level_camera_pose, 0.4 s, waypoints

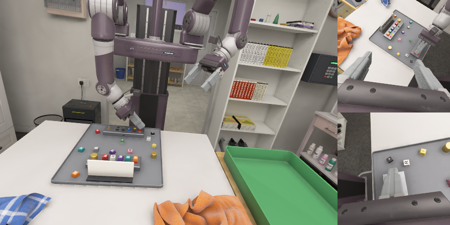R -76 380 708, 67 74 5, 7 0 -100, 0. L 120 147 646, -59 73 -34, -49 1 87, 94. Base. Camera 433, 5 39 92, 99 -13 0
R481595427567574505507500400000 L530537412441573466451501587094 B500500500

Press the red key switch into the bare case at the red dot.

R481597427567574504507500400001 B500499500
